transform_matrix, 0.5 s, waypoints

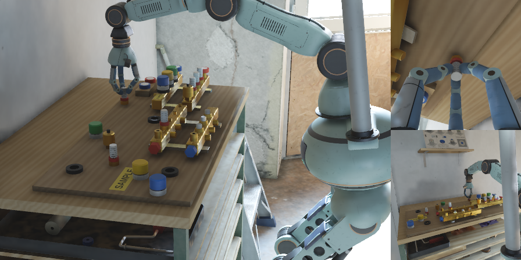R 653 -37 67, -1 0 -100, 100 0 -1, 13, tips 0 -13 146, 13 8 145, -13 7 146. Base. Camera 3 1830 700, 20 -91 -37, -98 -21 0
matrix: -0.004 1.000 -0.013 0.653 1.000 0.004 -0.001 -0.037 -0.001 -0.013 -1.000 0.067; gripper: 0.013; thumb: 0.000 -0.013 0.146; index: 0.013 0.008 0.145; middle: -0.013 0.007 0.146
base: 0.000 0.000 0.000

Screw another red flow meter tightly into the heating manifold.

matrix: -0.305 0.952 -0.009 0.603 0.952 0.305 -0.004 0.003 -0.001 -0.010 -1.000 0.111; gripper: 0.000; thumb: 0.000 0.004 0.135; index: -0.010 -0.006 0.130; middle: 0.009 -0.005 0.131
base: -0.001 0.000 0.001
